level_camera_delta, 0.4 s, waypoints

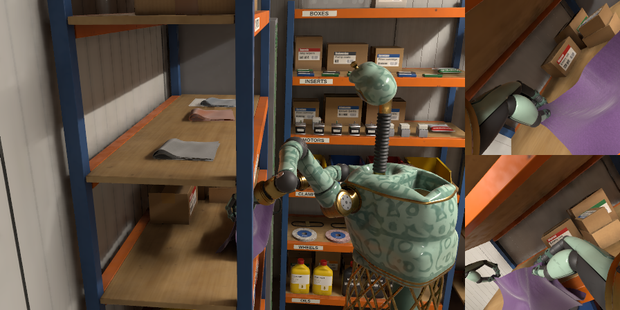R 127 562 1368, -43 9 -90, -90 -8 43, 0, tips 13 33 105, 17 43 106, 5 42 107. L 11 563 1156, -26 96 13, 84 29 -45, 0, tips 13 -38 102, 18 -48 105, 3 -49 103. Camera 1856, 0 31 95, 100 1 0

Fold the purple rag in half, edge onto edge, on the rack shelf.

R504480500499483499500t502525489i499482492m499489494 L558477478498477491500t502486494i499512495m500502499
